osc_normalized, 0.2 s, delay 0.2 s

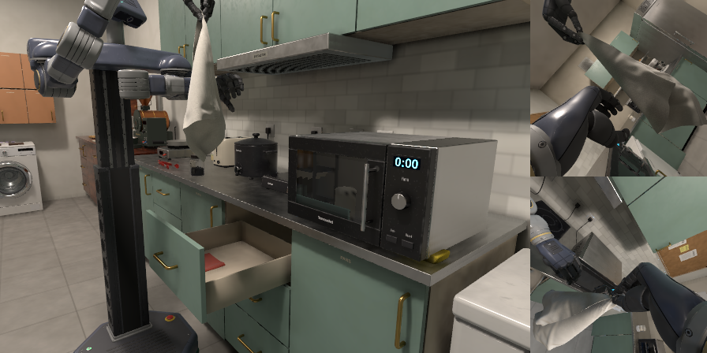R 540 98 1516, 33 14 -93, 17 96 21, 0, tips 13 42 125, 20 51 126, 4 51 127, -13 47 121, -27 49 109. L 502 205 1297, 75 -7 -66, -57 45 -69, 37, tips 15 -21 124, 21 -73 125, 4 -72 125, -12 -73 121, -28 -75 109. Camera 1411 -347 1271, -78 59 -19, 60 80 0

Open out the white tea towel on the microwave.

[0.002, 0.002, -0.001, 0.000, 0.000, 0.000, 1.00, 0.000, 0.000, 0.000, 0.000, 0.000, 0.000, 0.000, 0.000, 0.000, 0.000, 0.000, 0.000, 0.000, 0.000, 0.000, -0.034, 0.052, 0.010, -0.144, -0.036, 0.142, 0.25, 0.000, 0.000, 0.000, 0.000, 0.000, 0.000, 0.000, 0.000, 0.000, 0.000, 0.000, 0.000, 0.000, 0.000, 0.000]
